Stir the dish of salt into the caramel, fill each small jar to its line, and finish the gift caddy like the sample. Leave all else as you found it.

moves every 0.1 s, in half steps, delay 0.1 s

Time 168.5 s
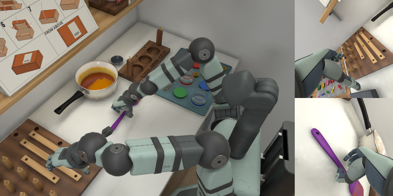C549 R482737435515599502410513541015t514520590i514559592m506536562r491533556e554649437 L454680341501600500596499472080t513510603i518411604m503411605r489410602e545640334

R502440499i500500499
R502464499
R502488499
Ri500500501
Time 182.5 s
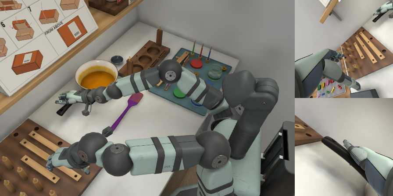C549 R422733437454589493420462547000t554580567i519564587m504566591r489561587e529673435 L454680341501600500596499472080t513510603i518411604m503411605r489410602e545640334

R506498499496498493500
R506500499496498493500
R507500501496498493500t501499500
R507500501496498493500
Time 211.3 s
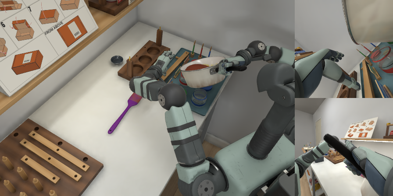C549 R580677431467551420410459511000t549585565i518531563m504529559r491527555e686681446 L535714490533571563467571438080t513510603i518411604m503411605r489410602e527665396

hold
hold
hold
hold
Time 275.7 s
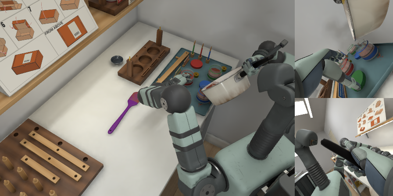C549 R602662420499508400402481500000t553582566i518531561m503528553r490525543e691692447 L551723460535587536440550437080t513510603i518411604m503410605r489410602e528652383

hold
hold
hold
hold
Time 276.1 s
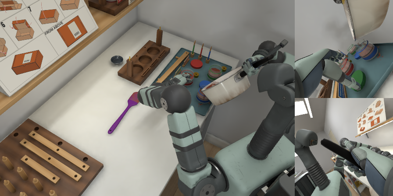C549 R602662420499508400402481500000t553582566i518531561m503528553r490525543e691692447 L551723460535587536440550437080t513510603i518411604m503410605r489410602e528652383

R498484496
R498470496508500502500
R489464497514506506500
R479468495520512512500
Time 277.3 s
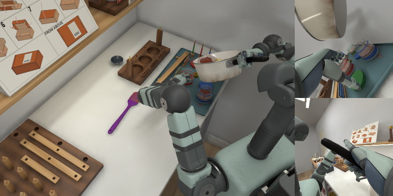C549 R590657420471535411409460514000t553582566i518530561m503528553r490525543e690683444 L551723460535587536440550437080t513510603i518411604m503410605r489410602e528652383

R472532494532518513500
R471536493533518514500
R471536493533520514500e504508500
R472536494532520513500e503508501
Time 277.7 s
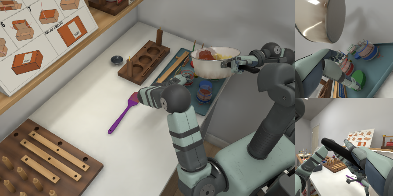C549 R583666420454547425417448518000t553582566i518531561m503527553r490525544e692683442 L551723460535587536440550437080t513510603i518411604m503410605r489410602e528652383

R477532494528516510500
R483522493525512509500
R490510494
hold
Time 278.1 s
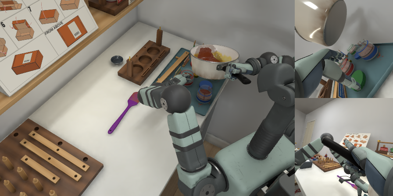C549 R578672420444553436422440519000t553582566i518531561m503527554r490525544e692685442 L551723460535587536440550437080t513510603i518411604m503410605r489410602e528652383

R501498497509500500500
R501496497
R500496496511500499500
hold
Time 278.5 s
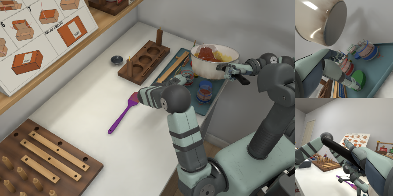C549 R578673420443553438423439519000t553583566i518531561m503527554r490525544e692685442 L551723460535587536440550437080t513510603i518411604m503410605r489410602e528652383

hold
hold
hold
hold
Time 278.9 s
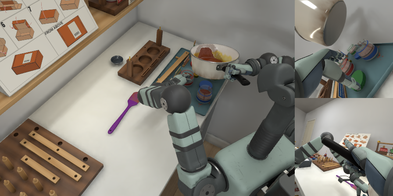C549 R578673420443554438423439519000t553583566i518531561m503527554r490525544e692685442 L551723460535587536440550437080t513510603i518411604m503410605r489410602e528652383

hold
hold
hold
hold
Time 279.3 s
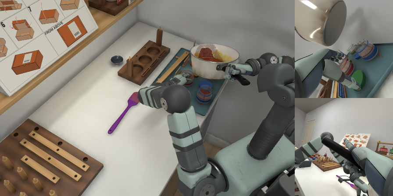C549 R578673420443554438423439519000t553583566i518531561m503527554r490525544e692685442 L551723460535587536440550437080t513510603i518411604m503410605r489410602e528652383

hold
hold
hold
hold
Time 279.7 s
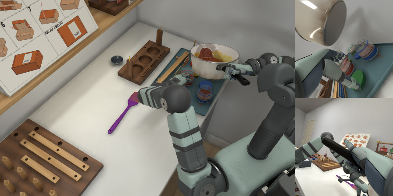C549 R578673420443554438423439519000t553583566i518531561m503527554r490525544e692685442 L551723460535587536440550437080t513510603i518411604m503410605r489410602e528652383

hold
hold
hold
hold
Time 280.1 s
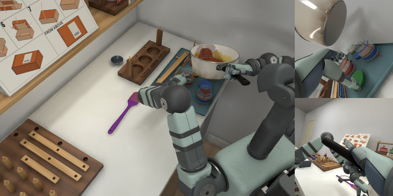C549 R578673420443554438423439519000t553583566i518531561m503527554r490525544e692685442 L551723460535587536440550437080t513510603i518411604m503410605r489410602e528652383

hold
B500499504
B500498512
B499497523
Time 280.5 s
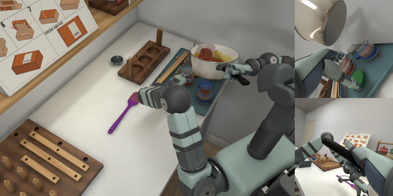C549 R578673420443554438423439518000t553583566i518531561m503527554r490525544e692685442 L551723460535587536441550437080t513510603i518411604m503410605r489410602e528652382

B499495533
B499493542
B499492549
R502496499509500500500 B498491557
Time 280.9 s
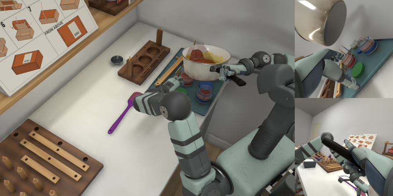C549 R573673417450554432421439510000t553583566i518531561m503527554r490525544e686685451 L542723455531587540448550431080t513510603i518411604m503410605r489410602e528652376

B498490564
R500494496 B499490570
L500498496 B499489575
B498488578
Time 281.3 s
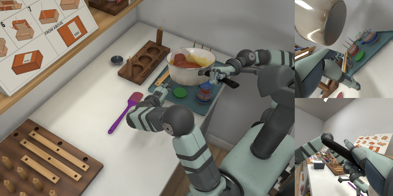C549 R565673412464554424421439494000t553583566i518531561m503527554r490525544e670685466 L527723442522587545462550422080t513510603i518411604m503410605r489410602e528652363

B498487581
L503498496501500502500 B498487582
R503496496508500502500 L503498496 B499487582
B499488581
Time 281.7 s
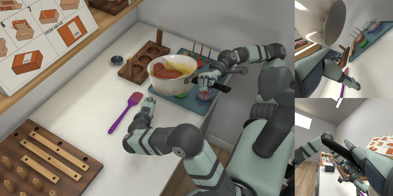C549 R557673403484554417425439475000t553583566i518531561m503527554r490525544e646685480 L512723423510587549482550415080t513510603i518411604m503410605r489410602e533652347

R501496497508500502500 B498488579
B498488575
B498489570
B499490565
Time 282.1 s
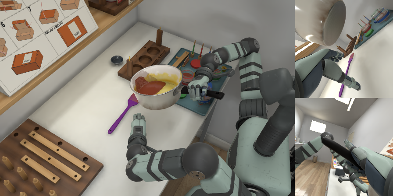C549 R551673392504554416432440458000t553583566i518531561m503527554r490525544e619685489 L503723402499586550502550414080t513510603i518411604m503410605r489410602e541652333

B499491558
B499492551
B499494542
B499495533
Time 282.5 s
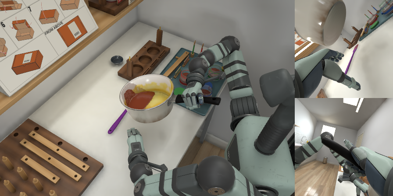C549 R548673385518554418440440447000t553583566i518531561m503527554r490525544e598685491 L500723386490587549516550415080t513510603i518411604m503410605r489410602e549652323

B499496524
R504496498 B499498514
hold
hold
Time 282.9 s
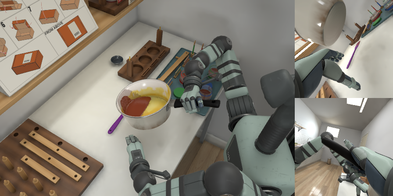C549 R548673382523554419443440444000t553583566i518531561m503527554r490525544e590685490 L499723380487587548522550416080t513510603i518411604m503410605r489410602e553652320

hold
hold
hold
R484502508506508508500
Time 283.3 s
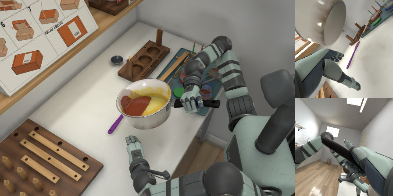C549 R548673381523554419443440444000t553583566i518531561m503527554r490525544e590685490 L499723380487587548521550416080t513510603i518411604m503410605r489410602e553652320

R462510518506518508500
R442516526507526510500
R428522531509532509500
R424522531512534510500
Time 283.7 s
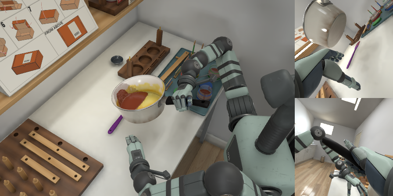C549 R540676385513556418438440450000t553583566i518531561m504527554r490525544e591686491 L499723380487587548521550416080t513510603i518411604m503410605r489410602e553652320

R424522531512534510500
R425522533510536511500
R425524533511536508500
R424522531511534508500
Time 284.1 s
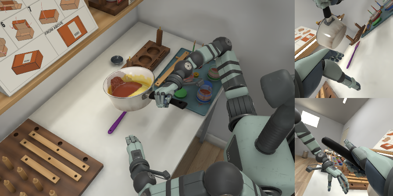C549 R520682393488559420427440467000t553583566i518531561m504527554r490525544e590687491 L499723380487587548521550416080t513510603i518411604m503410605r489410602e553652320

R426520530511534508500
R426522530511534508500
R424522531513536507500
R425522529513536507500
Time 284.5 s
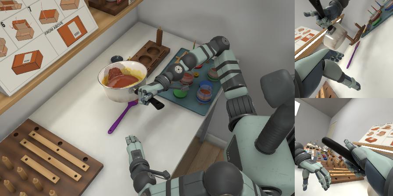C549 R504687400470560426422440482000t553583566i518531561m504527554r490525544e587684490 L499723380487587548521550416080t513510603i518411604m503410605r489410602e553652320

R425522529513534507500
R425522529513534507500
R423522530514534506500
R423522530514536504500
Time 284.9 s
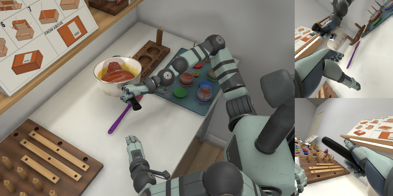C549 R484694408449562440422438503000t553583566i518531561m504527554r490525544e580680486 L499723380487587548521550416080t513510603i518411604m503410605r489410602e553652320

R424522531512536505500e446478463
R425522529512534505500e444482459
R423522530514534504500e441480452
R423522530513536502500e437482445
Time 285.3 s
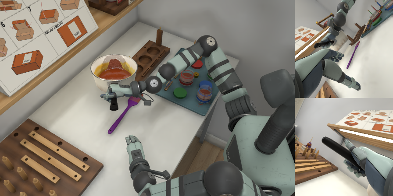C549 R466700415435562457426436520000t553583566i518531561m504527554r490525544e570676479 L499723380487587548521550416080t513510603i518411604m503410605r489410602e553652320

R423520530513536502500e436486439
R424520527513534502500e434494435
R423522530514534501500e432502432
R423522530513536500500
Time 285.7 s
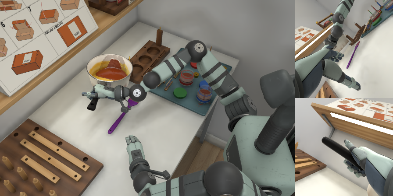C549 R448706423425562477435434536000t552583566i518531561m504527554r490524544e557675468 L499723380487587548522550416080t513510603i518411604m503410605r489410602e554652320

R423522530512536501500
R422520528512536501500
R423522530513534500500
R437526531511526499500
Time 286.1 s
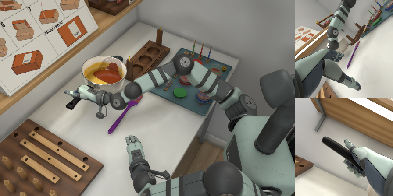C549 R429711430420560499447431550000t552583566i518531561m504527554r490524544e543680453 L499723380487587548521550416080t513510603i518411604m503410605r489410602e554652320

R454528533510518497500
R474524532
R488516524
R498506513
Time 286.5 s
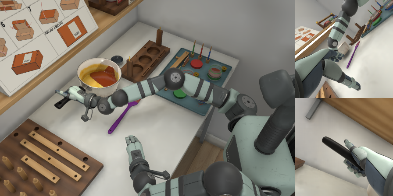C549 R420718437420559509454429554000t552583565i518531561m504527554r491524544e535689442 L499723380487587548522550416080t513510603i518411604m503410605r489410602e554652320

R504498503
R505494497506502490500
R506492499507502487500
hold
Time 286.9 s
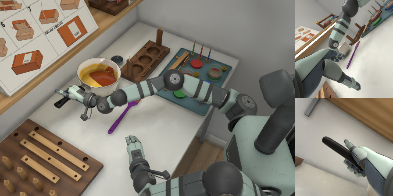C549 R419719438421561509453430554000t552583565i518531561m504527554r491524544e535690442 L499723380487587548521550416080t513510603i518411604m503410605r489410602e554652320

R506494499507500492500
R505494497
R505494497505500493500
R505494497505500493500
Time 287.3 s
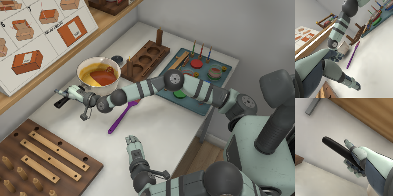C549 R419719438422562510451431553000t552583565i518531561m504527554r491524544e535690441 L499723380487587548521550416080t513510603i518411604m503410605r489410602e554652320

hold
hold
hold
hold
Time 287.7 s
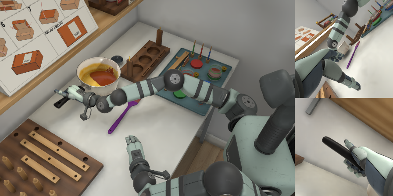C549 R419719438423563509451431554000t552583565i518531561m504527554r491524544e535690441 L499723380487587548521550416080t513510603i518411604m503410605r489410602e554652320

hold
hold
R506494499507500492500
hold
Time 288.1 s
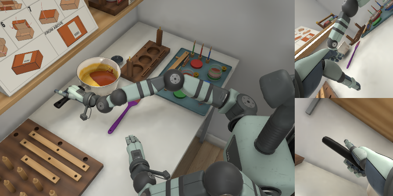C549 R419719438423563509451432554000t552583565i518531561m504527554r491524544e535690441 L499723380487587548521550416080t513510603i518411604m503410605r489410602e554652320

R505492497506500494500
hold
hold
hold
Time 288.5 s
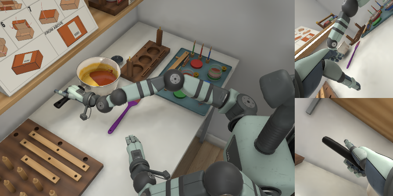C549 R419719438423563510450432553000t552583565i518531561m504527554r491524544e535690441 L499723380487587548521550416080t513510603i518411604m503410605r489410602e554652320

hold
hold
hold
hold
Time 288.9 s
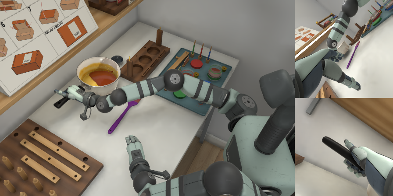C549 R419719438423563510450432553000t552583565i518531561m504527554r491524544e535690441 L499723380487587548521550416080t513510603i518411604m503410605r489410602e554652320

hold
hold
hold
R506496499
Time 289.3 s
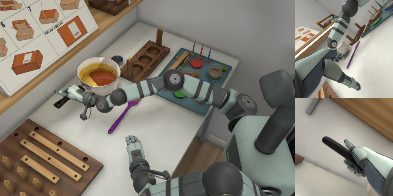C549 R419719438423563510450432553000t552583565i518531561m504527554r491524544e535690441 L499723380487587548521550416080t513510603i518411604m503410605r489410602e554652320

R506500499
R506502499
R505504497
R505504497
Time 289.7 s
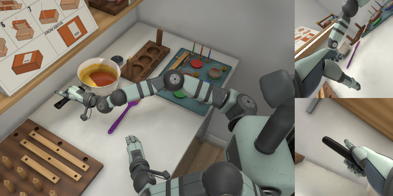C549 R419720438423563510450432553000t552583565i518531561m504527554r491524544e535690441 L499723380487587548521550416080t513510603i518411604m503410605r489410602e554652320

R505504497
R506504499
R505506497
R505506497
